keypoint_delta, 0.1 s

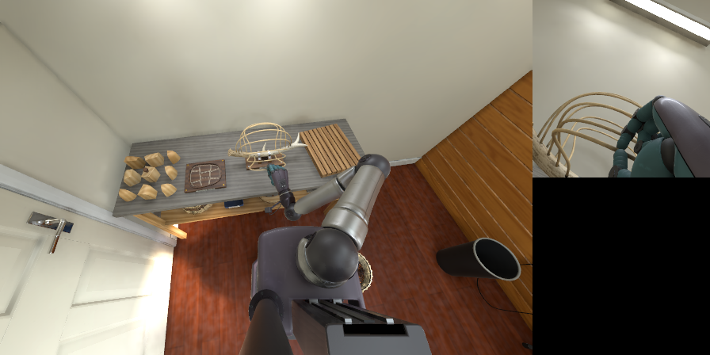R 9 717 463, -42 36 83, -6 -93 37, 0, tips 18 37 106, 19 52 108, 7 44 67, -10 41 60, -22 40 54. Base. Head 0 60. Camera 866, 0 87 50, 100 0 0

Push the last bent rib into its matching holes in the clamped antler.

R502508503497495501497494500t500502499i500498499m500500500r500501500l501501499 B500500500
